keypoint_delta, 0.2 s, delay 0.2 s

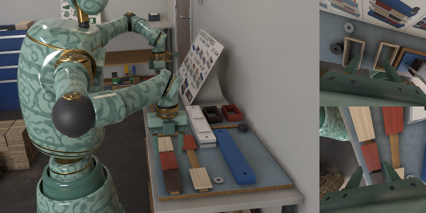R 3 503 838, 0 100 1, 100 0 10, 60. L -24 496 1429, 0 100 -1, 10 -1 -100, 66. Base. Camera 572, -2 39 92, 100 5 0

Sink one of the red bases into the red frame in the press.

R499512500501500501501500501 L500500500 B500500500
